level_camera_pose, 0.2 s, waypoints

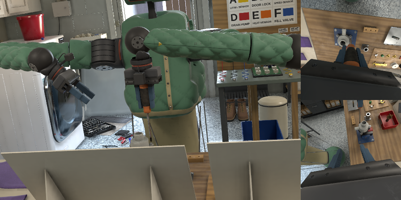R -259 341 1366, 70 71 -10, -14 0 -99, 55. L -56 361 1263, 0 100 0, 95 0 -31, 29. Camera 584, -3 27 96, 99 12 0
R435585591570571490486500401055 L486590566500600500595500469029

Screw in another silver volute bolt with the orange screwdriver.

R435585592570571490486500401055 L487590564500600500598500521000
